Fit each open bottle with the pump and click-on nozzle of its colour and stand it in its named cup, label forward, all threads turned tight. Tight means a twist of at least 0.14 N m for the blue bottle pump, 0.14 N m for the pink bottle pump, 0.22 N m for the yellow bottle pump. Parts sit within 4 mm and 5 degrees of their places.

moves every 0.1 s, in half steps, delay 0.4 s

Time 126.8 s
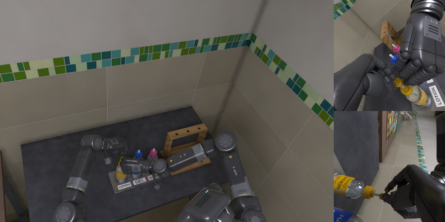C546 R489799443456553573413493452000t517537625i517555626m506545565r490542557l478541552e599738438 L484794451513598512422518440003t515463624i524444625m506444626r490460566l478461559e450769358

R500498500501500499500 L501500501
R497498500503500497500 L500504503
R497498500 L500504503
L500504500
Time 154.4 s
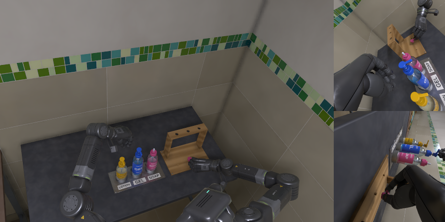C546 R580833477466557574409500458000t515537625i516556626m506544569r490540561l479539555e673767413 L488782457511599512421516441003t515462624i524444625m506444625r490460566l478461560e454761366

R423432462
R420430462499500501500r499501499l500501499
R418430461499500501500
R418430461
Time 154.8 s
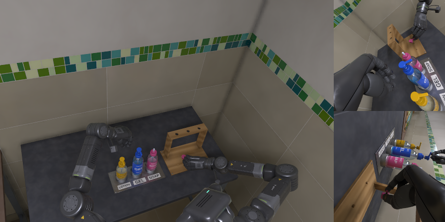C546 R569823472464557574409499458000t515537625i516556626m506544566r490541558l479540553e670759418 L488782457511599512421516440003t515462624i524444625m506444625r490460566l478461560e454761366

R417430459499500501500
R416430461500500503500
R417430462499500504500
R424436469
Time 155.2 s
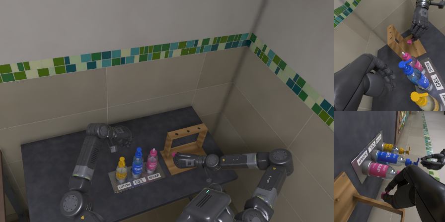C546 R552809464463557573410497458000t515537625i516556626m506544565r490542558l479541552e656740428 L488782457511599512421516440003t515462624i524444625m506444625r490460566l478461560e454761366

R436452483
R449472501
R462490522t502508498
R475498529
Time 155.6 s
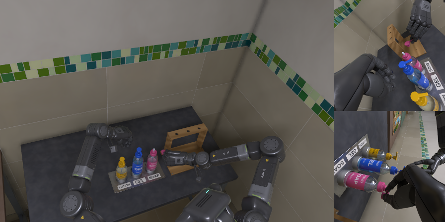C546 R536796458463557573410495458000t515537625i516556626m506544565r490542557l479541552e642728431 L488782457511599512421516441003t515462624i524444625m506444625r490460566l478461560e454761366

R486502520
R496498507
hold
hold
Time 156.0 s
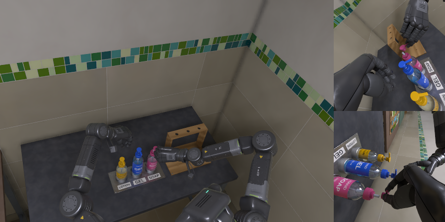C546 R528793460463557573409495458000t515537625i516556626m506544565r490542557l479541552e635724433 L488782457511599512421516441003t515462624i524444625m506444625r490460566l478461560e454761366

hold
hold
hold
R503498500
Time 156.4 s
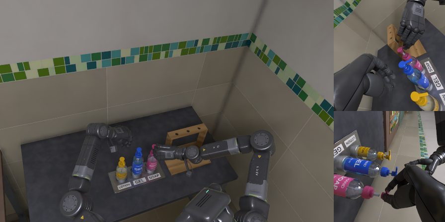C546 R527793462462557573410494458000t516537625i516556626m506544565r490542557l479541552e634725433 L488782457511599512421516441003t515462624i524444625m506444625r490460566l478461560e454761366

hold
hold
hold
R503500497500498500500 L531500508
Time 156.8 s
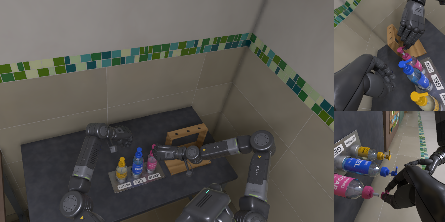C546 R527793462462557573410494458000t516537625i516556626m506544565r490542557l479541552e634725433 L488782457511599512421516440003t515462624i524444625m506444625r490460566l478461560e454761366

L565504518
R503502497503496500500 L598506527
R503500500 L607506530
R503502500 L610506533
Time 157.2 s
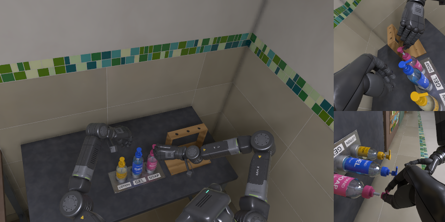C546 R527793462462557573410494458000t516537625i516556626m506544565r490542557l479541552e634726433 L488782457511599512421516440003t515462624i524444625m506444625r490460566l478461560e454761366

R501500499500498500500 L603508532e553496540
L584510525e546496533
L558514517e534502522
L537520510e524506515
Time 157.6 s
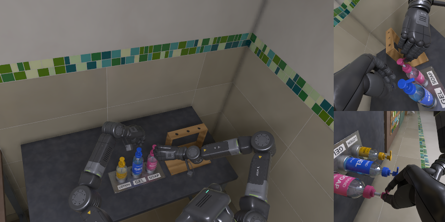C546 R528794462461556573410495456000t516537625i516556626m506544565r490542557l479541552e635727434 L506783463511599512421516441003t515462624i524444625m506444625r490460566l478461560e461762372

L524524507
L511518503
L504508498
hold
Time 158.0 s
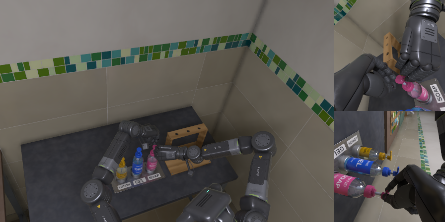C546 R528794462460557572411495455000t516537625i516556626m506544565r490542557l479541552e635727434 L522787468511599512421516441003t515462624i524444625m506444625r490460566l478461560e471762380

Rt501509497i501493498
hold
hold
hold
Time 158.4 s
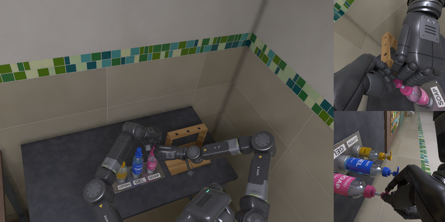C546 R528794462460557572411495455000t516537625i516556626m506544565r490542557l479541552e635727434 L523789469511599512421516441003t515462624i524444625m506444625r490460566l478461560e472763380

hold
R498496496
hold
hold
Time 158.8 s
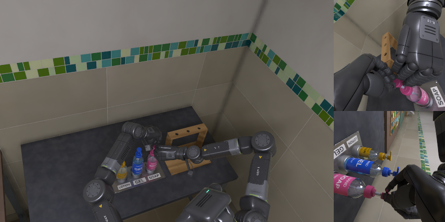C546 R528794462460557572411495455000t516538624i516557626m506544565r490542557l479541552e635727434 L523789469511599512421516441003t515462624i524444625m506444625r490460566l478461560e472763380

hold
R499500499501492499500 L497500500
R499502501501488499500 L496502502
R499502501501488499500 L497504500
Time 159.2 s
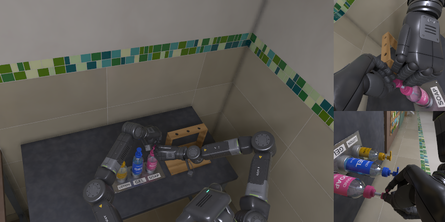C546 R528794462460557572411495455000t516538624i516557626m506544565r490542557l479541552e635727434 L523789469511599512421516441003t515462624i524444625m506444625r490460566l478461560e472763380

R500500500 L497504497
R500500497 L498504496
L498506496
R498500496 L500508497
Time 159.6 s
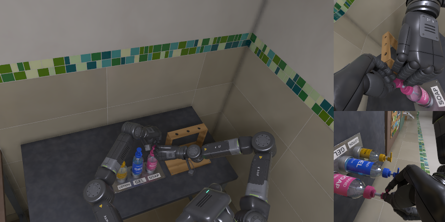C546 R528795462457557570413496451000t516538624i516557626m506544565r490542557l479541552e636728434 L523790469511599512421516441003t515462624i524444625m506444625r490460566l478461560e472763380

R500500497 L500508497
R500502497 L498508496
R500502497t500505499i501493498 L498510496
R500504497t500502499i500498499 L497514497t500501500
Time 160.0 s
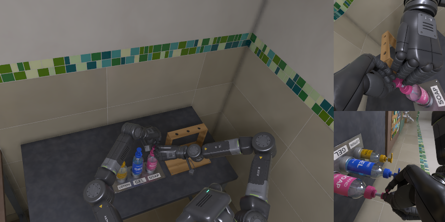C546 R528795462456556570414496449000t516538624i516557626m506544565r490542557l479541552e637729434 L523791469511599512421516441003t515462624i524444625m506444625r490460566l478461560e472764380

R499506499t500499500i500501500 L497518497
Rt501499500 L497524497
Rt501498500i500502500 L497530497i500501500
Rt501497500i500502500 L494534497
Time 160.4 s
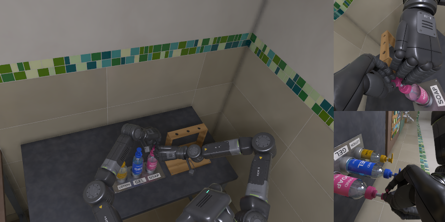C546 R528796462456556570414496449000t515538625i516557626m506544565r490542557l479541552e637730434 L523792469511599513421516441002t515461624i524444626m506444625r490460566l478461560e472764380

Rt500494500i499506499m500500502r500500501l500500501 L494538497t501502501
Rr500500503 L494544497
Ri499504499m500497504r500499504l500498505 L496544499t501503501
Ri500501500m500497505 L496540496i500502499
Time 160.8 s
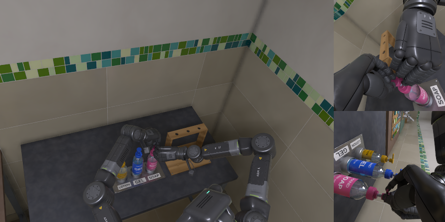C546 R528796462456556570414496449001t516536624i516559626m506544565r490542557l479541552e636731434 L523793469512598514421518441002t515461624i524444626m506444625r490460566l478461560e472766379

R501498499t500497500i500501500m500498504l500500503 Lt501504502
R508492483r500500502l501500502 L497530497t501505502i500503499
R518480467i500501500m500501502r500500502l501500502 L499518499
R519462460 L501508499t501507502i499504499
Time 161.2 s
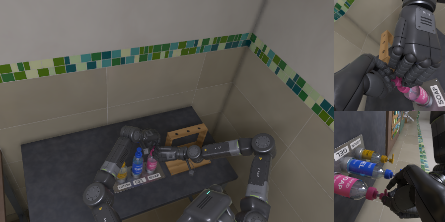C546 R528796462456556570414496449007t515531625i515564625m507543568r490541561l478540555e636731434 L522794469512598514422518441002t515460624i524443626m506444625r490460566l478461560e471767379

R516450466r500500502l500500502 L503496500i499504499
R508460477m500501502r500500502 L501484496t501507502i499504499
L496470493i500501500
Rr500499501 L473458485t500502500i500498500
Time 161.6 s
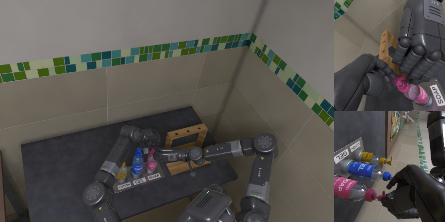C546 R530794458456556570414496449010t515528625i515565625m507542571r490541563l479539558e638729433 L522794469512598513422517441002t515460624i524443626m506444625r490460566l478461560e471766379

Rm500501501r500499501 L447456480t499497499
L429456476t499496499
L429462476e463480475
L452474484t500498499
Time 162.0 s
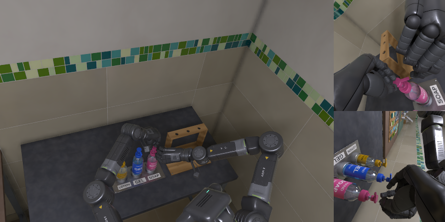C546 R532788455456556570414496449011t515528624i515565625m507543573r490541565l478539560e641722430 L521790469511599512421516441007t516467626i524446625m506444625r490460566l478461560e471764379

L480488492
hold
hold
hold
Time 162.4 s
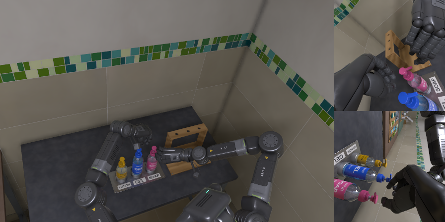C546 R531788454456556570414496449011t515528624i515565625m507543574r490540566l478539560e641722430 L508783465511599513421516440004t515463625i523444625m506444625r490460566l478461560e464761375

R524488492t500495500i500505500 L478488474t500506500i500494500m500494500
R551480488t500489500i500511500 L455478449t500512500i500488500m500488500
R575470483t500484500i500516500 L436468428t500517500i500483500m500483500
R583468480t500485500i500514500 L436466422t500519500i500482500m500482500
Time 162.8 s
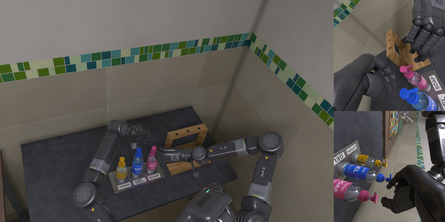C546 R532788455456556570414496449011t515528624i515565625m507543574r490540566l478539560e641722430 L509783465511599512421516441003t515462624i523444625m506444625r490460566l478461560e464760375

R572472483i500509500 L440468429t500518500i500482500m500482500
R555480489e561508462 L446474440t500513500
R539486493e552522472 L451476447t500507500
R524490495e536522482 L443474440e462490447
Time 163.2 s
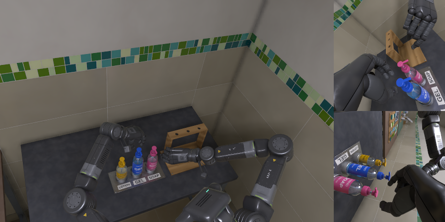C546 R544784452456556570414496449033t515514625i515580626m507543574r490540566l478539560e653720423 L499778454511599513421516440035t515478624i523428625m506428625r490460566l478461560e454761366

R510494496500500500500e515508493 L439468431e459488439
L436466428e462490439
L442470433e469492446
L462482456
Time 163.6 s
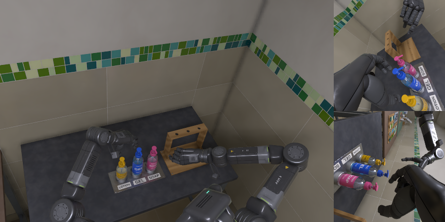C546 R552781451456556570414496449039t515509625i515584626m507543574r490540566l478539560e662721418 L490774444511599513421516441059t515490624i523416625m506416625r490460566l478461560e448761359

hold
hold
L503498500
hold
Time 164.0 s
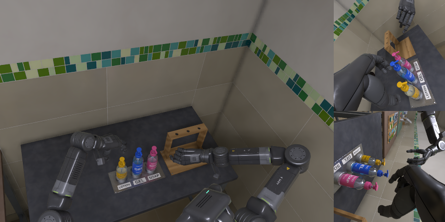C546 R552781450456556570414496449040t515509625i515584626m507543574r490540566l478539560e664723417 L478768432511599513421517440060t515491624i523416625m506416625r490460566l478461560e441759347

hold
L500498497
hold
hold
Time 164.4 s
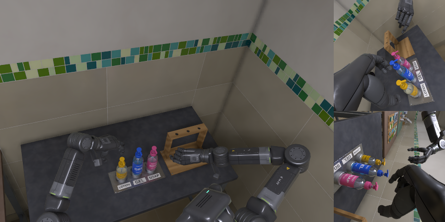C546 R553781451456556570414496449040t515509625i515584626m507543574r490540566l478539560e664722417 L477768431511599512421516441060t515491624i523416625m506416625r490460566l478461560e440759345

hold
hold
hold
hold
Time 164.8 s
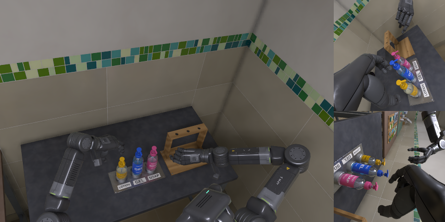C546 R552781450456556570414496449040t515509625i515584626m507543574r490540566l478539560e664722417 L477768431511599512421516441060t515491624i523416625m506416625r490460566l478461560e440759345

hold
hold
hold
hold
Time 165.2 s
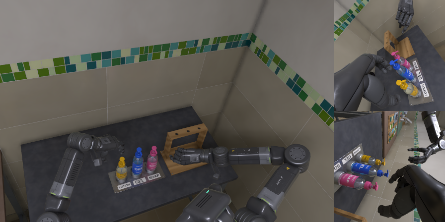C546 R552781451456556570414496449040t515509625i515584626m507543574r490540566l478539560e664722417 L477768431511599512421516441060t515491624i523416625m506416625r490460566l478461560e440759345

hold
hold
hold
hold
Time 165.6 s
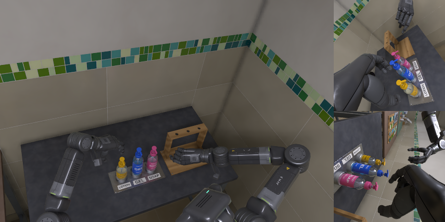C546 R552781451456556570414496449040t515509625i515584626m507543574r490540566l478539560e664722417 L477768431511599512421516441060t515491624i523416625m506416625r490460566l478461560e440759345

done
